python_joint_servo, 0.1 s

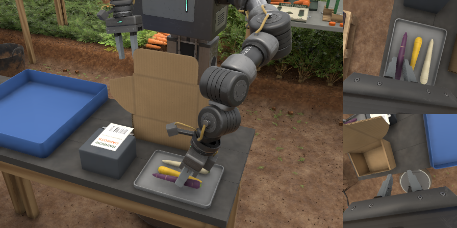R joints 116 8 -96 129 -68 2 30, 398 -8 212, 19 21 -96, 7 -98 -20, 40. L joints 87 32 -103 50 -63 26 -152, 676 320 44, 10 -37 -92, -99 -10 -7, 18. Torso joints 695. Base. Camera 1280 588 671, -75 -37 -55, -45 89 1
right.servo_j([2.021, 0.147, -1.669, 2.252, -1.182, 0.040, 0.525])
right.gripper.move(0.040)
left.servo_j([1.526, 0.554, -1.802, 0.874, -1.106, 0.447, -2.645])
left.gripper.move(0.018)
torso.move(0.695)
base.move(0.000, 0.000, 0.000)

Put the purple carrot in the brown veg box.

right.servo_j([2.020, 0.148, -1.669, 2.251, -1.182, 0.040, 0.524])
left.servo_j([1.596, 0.587, -1.805, 0.912, -1.166, 0.467, -2.645])
left.gripper.move(0.014)
